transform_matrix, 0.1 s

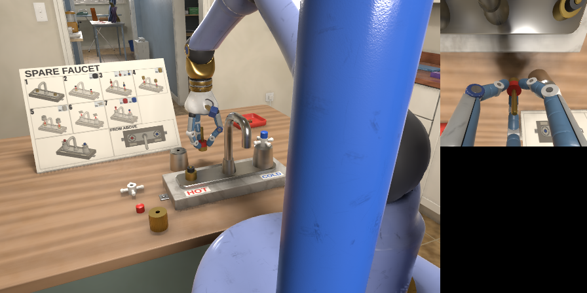R 637 -8 919, 1 0 -100, 50 87 0, 20, tips 0 -17 146, 16 9 147, -16 9 147. Base. Camera -179 263 1290, 85 -34 -41, -37 -93 -1
matrix: -0.866 0.500 0.013 0.637 0.500 0.866 -0.005 -0.008 -0.013 0.002 -1.000 0.919; gripper: 0.020; thumb: 0.000 -0.017 0.146; index: 0.016 0.009 0.147; middle: -0.016 0.009 0.147
base: 0.000 0.000 0.000

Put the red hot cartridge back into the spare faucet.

matrix: -0.866 0.500 0.009 0.613 0.499 0.866 -0.005 0.022 -0.010 0.000 -1.000 0.951; gripper: 0.005; thumb: 0.000 -0.008 0.142; index: 0.003 0.002 0.140; middle: -0.004 0.003 0.140
